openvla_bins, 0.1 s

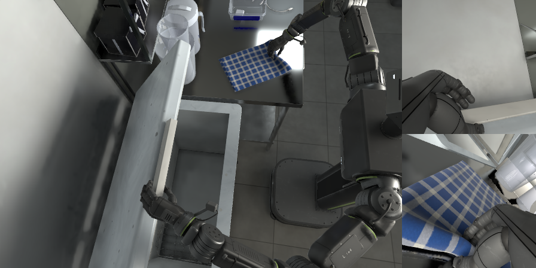R 399 -424 1370, 4 39 92, -95 31 -9, 17, tips 12 20 105, 18 49 105, 3 50 105, -10 47 102, -23 48 92. L -122 145 705, -36 -52 77, 81 24 54, 30, tips 11 -19 104, 18 -61 105, 3 -62 106, -10 -62 102, -23 -64 92. Camera 2041, -10 -37 -92

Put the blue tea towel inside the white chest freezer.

127 128 128 128 128 128 0 128 129 128 128 127 128 128 127 128 128 127 128 128 126 128 124 127 126 128 128 126 45 128 128 128 128 128 128 128 128 128 128 128 128 128 128 128
